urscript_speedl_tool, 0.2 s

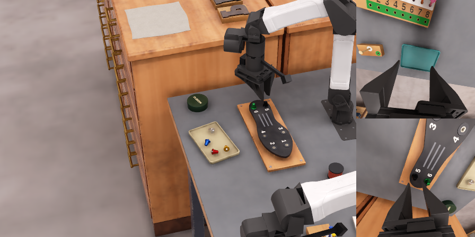R 204 1190 1461, 0 100 0, -68 0 -73, 28. L 207 1160 780, -1 100 4, 20 4 -98, 75. Camera 2048, -4 66 75, 100 6 0

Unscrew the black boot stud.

speedl(in_tool([0.000, -0.029, 0.008, 0.00, 0.01, 0.18]), a=5) # right
rq_move(159) # right
speedl(in_tool([0.000, 0.000, 0.000, 0.00, 0.00, 0.00]), a=5) # left
rq_move(0) # left
